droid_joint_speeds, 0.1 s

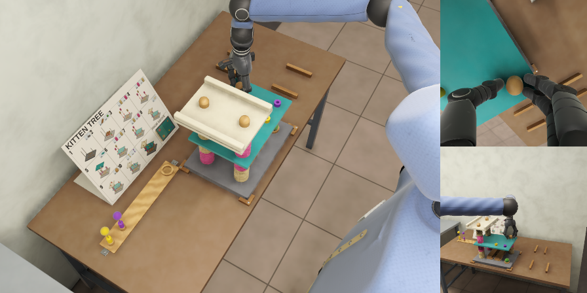R joints 81 51 -91 85 -82 -5 153, 816 -438 213, 0 0 -100, 88 -48 0, 37, tips 0 -31 176, 15 29 178, -15 29 178. Torso joints 793. Base. Camera 112 474 1501, 37 -42 -83, -76 -65 -1

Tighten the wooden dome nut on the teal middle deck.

[0.08, 0.02, -0.12, 0.03, 0.06, 0.06, -1.70, 0.76, 0.000, 0.000, 0.000, 0.000, 0.000, 0.000, 0.000, 0.000, 0.000, 0.000, 0.000, 0.000, 0.00]
